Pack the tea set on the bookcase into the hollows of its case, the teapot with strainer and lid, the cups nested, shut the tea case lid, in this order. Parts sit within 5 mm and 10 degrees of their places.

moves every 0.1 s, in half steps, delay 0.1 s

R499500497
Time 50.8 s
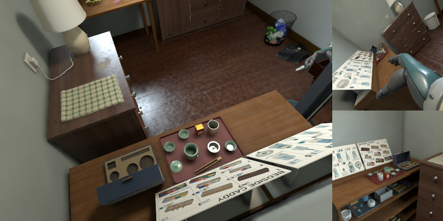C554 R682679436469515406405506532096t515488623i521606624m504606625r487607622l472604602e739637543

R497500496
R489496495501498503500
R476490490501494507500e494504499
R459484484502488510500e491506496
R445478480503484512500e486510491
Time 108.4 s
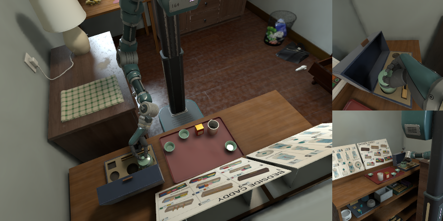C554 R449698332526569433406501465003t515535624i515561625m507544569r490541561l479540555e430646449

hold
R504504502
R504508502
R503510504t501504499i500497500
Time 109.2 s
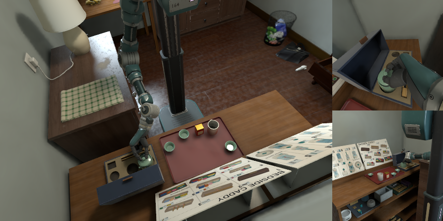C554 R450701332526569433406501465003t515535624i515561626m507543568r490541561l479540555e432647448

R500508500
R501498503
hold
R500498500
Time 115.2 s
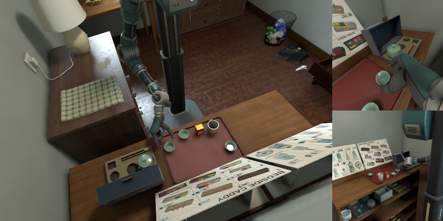C554 R476708354545572447423501436043t515507625i515586626m507543574r490541565l478539559e431647461

R515534483
R510532489
R504520495
hold
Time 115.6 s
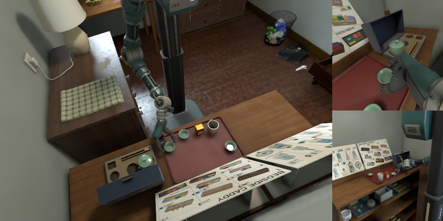C554 R478714351545572448424501436043t515507625i515586626m507543574r490541565l478539559e436648458

hold
hold
Rt500504500i500496500
hold
hold
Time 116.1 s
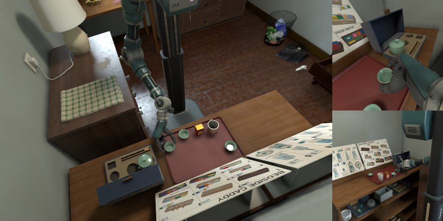C554 R478714351545572447423501436040t515509625i515584626m507543574r490541565l478539559e436649458

Rt500503500i500496500
Ri500496500
Rt500503500i500495500
Rt500503500i500495500
Rt500500499i500498500
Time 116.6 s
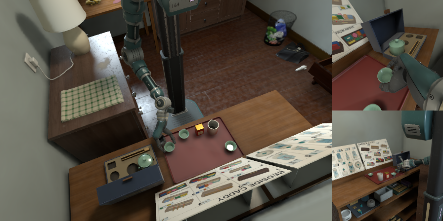C554 R478714351545572447423501436034t515512625i515579626m507543574r490541565l478539559e436648458

Rt500503499i500497499m500500498r500500499l501500499
Rm500500497r500500497l501500498
Rt500506500i500495499m500500497l500500497
Rm500500497r499500497
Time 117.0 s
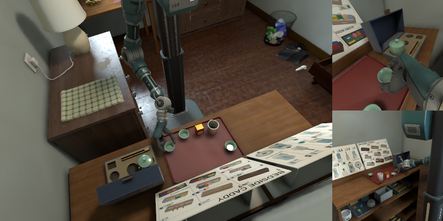C554 R478714351545572447423501436033t515512624i515578625m507543571r491541563l479540557e436648458

Rl500500498
Rm500500498
Rr500501499
R501486503
R501464503
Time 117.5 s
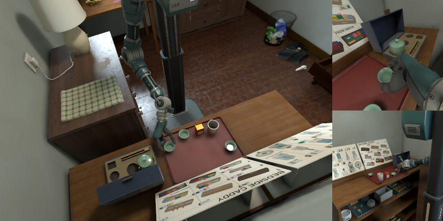C554 R478713351545572447423501436033t515513624i515578625m507543568r490541561l479540555e436648458

R495438502499504502500e471490504
R483418503499510502500e466488506
R461422503500518500500
R428442503500526500500
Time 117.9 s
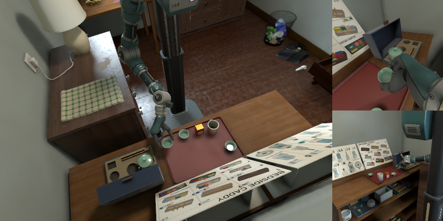C554 R476701351542572445421501439033t515513624i515578625m507543568r490541561l479540555e431647459

R404468500500530500500e478490518
R394484498500532500500e480490513
R393494492499534502500e487494505
R395498482499536502500e495498493
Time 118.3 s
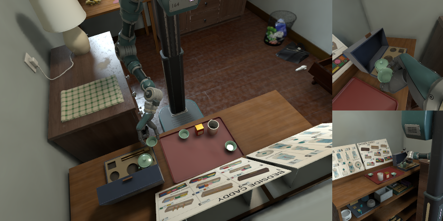C554 R453695350528573437408501460033t515513624i515578625m507543568r490541561l479540555e426645463

R400498467499536502500e503502475
R406496452500534500500e509506458
R412498439500534500500e515506441
R419498429499532502500e520506423
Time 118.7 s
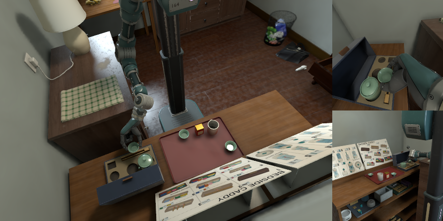C554 R433695340512573432401501483032t515513624i515578625m507543568r490541561l479540555e428645456

R427500422499532502500e526502410
R431504418499532502500e531496399
R437514420500530500500e536490395
R444530428500528500500e538482394
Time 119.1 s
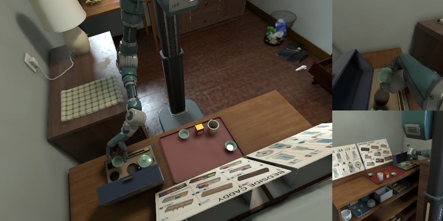C554 R417697323497572431400500505032t515513624i515578625m507543568r490541561l479540555e434645436

R460542449500522500500e536480408
R480544477499514502500
R495536496500508500500
hold
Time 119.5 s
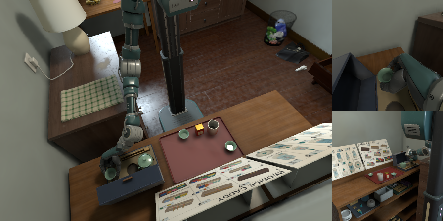C554 R412705316489572432401500516032t515513624i515578625m507543568r490541561l479540555e440642423

R503502504
hold
hold
R501500503
R501504503
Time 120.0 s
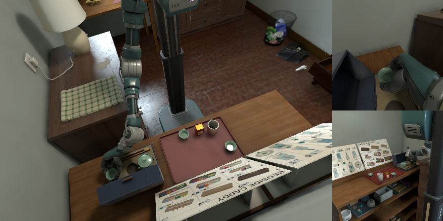C554 R412706316489573432401501517032t515513624i515578625m507543568r490541561l479540555e440642422

R503508504
R503510504498500499500
R503510504
R503510504
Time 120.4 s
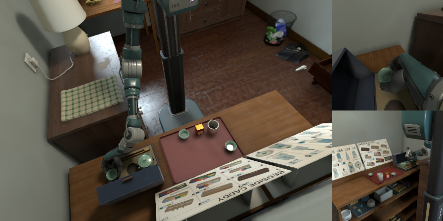C554 R412708316489572432401501517032t515513624i515578625m507543568r490541561l479540555e441642422

R503510504
R501510503
R501508503
R501508503
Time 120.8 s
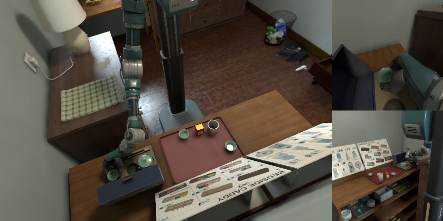C554 R412711316489572432401501517032t515513624i515578625m507543568r490541561l479540555e442641420

R501510503
R501510503
R501510503
R503506504
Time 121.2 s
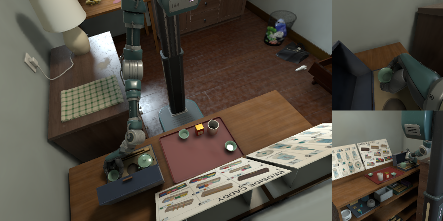C554 R412713316489572432401501517032t515513624i515578625m507543568r490541561l479540555e443641419

R501498503
R501496503
hold
hold
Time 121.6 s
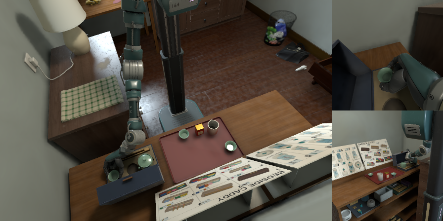C554 R412713316489572432401501517032t515513624i515577625m507543568r490541561l479540555e443641419

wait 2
Rt499503500i501496500
R503496504t499501500i500498500
R503494504t500499500i500501500
hold
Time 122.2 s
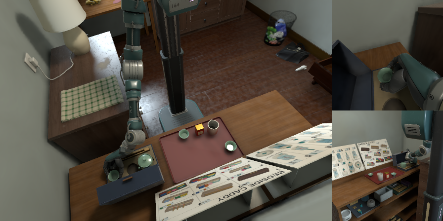C554 R412713316489572432401501517033t515512624i515578625m507543568r490541561l479540555e443641419

R501494503t501499500i500502500
R501490503500498500500t501498500i500502500
R501470503t500495500i500505500
R502448505500494500500t500496500i500506500m500500503r500500502l500500502
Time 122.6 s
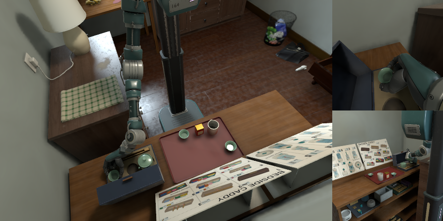C554 R412711316490572432401501516036t515511624i515580625m507543568r490541561l479540555e442642421

R517426511498488499500m500500504r500499503l500499502
R536422522498480499500m500500504r500498503l501499502
R565438536498472499500m500500503r500499503l500500502
R587462549497466501500l501500502e472512575
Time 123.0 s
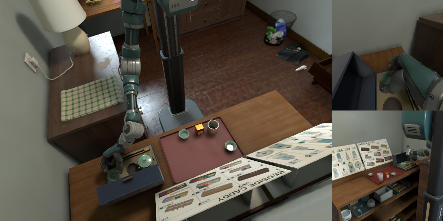C554 R417698319497572431400502506042t515507624i515586625m507543573r490540564l479539558e436645434

R603482554498464499500e478510574
R604492555498464499500r500500501l500500501e484506565
R605498553498464499500e489506559
R603500553496464498500e490502553
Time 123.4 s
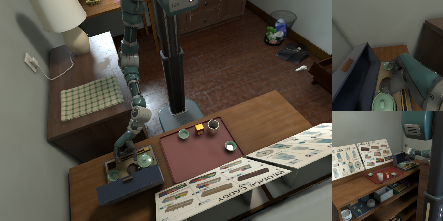C554 R438694330514571431402502482043t515507624i515586625m507543574r490540566l479539559e433647448

R604502551496466498500e492502545
R605502549499466497500
R608500544498466499500
R609500537498464499500e500500518
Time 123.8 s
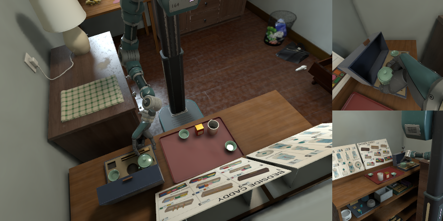C554 R459694340531570436409503459043t515507624i515586625m507543574r490540566l478539560e432647456

R611500532498464499500e501500507
R611500527499464497500e504500497
R613500524499466497500e512504490
R616500518498466499500e515504483
